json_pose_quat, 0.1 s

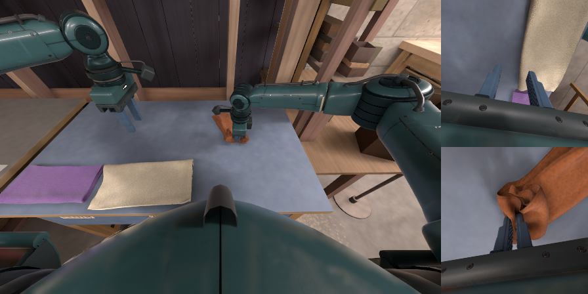R 527 -70 800, 15 -2 -99, 99 -8 15, 8. L 435 252 962, -1 1 -100, -100 0 1, 42. Base. Head 0 50. Camera 104 0 1243, 64 0 -76, 0 -100 0
{"right": {"position": [0.527, -0.070, 0.800], "rotation": [0.059, 0.733, 0.676, 0.046], "gripper": 0.008}, "left": {"position": [0.435, 0.252, 0.962], "rotation": [0.001, -0.706, 0.709, 0.008], "gripper": 0.042}, "base": [0.000, 0.000, 0.000], "head": [0.000, 0.873]}

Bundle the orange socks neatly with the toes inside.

{"right": {"position": [0.516, -0.072, 0.792], "rotation": [0.052, 0.739, 0.670, 0.034], "gripper": 0.004}, "left": {"position": [0.437, 0.252, 0.962], "rotation": [0.001, -0.706, 0.708, 0.010]}}
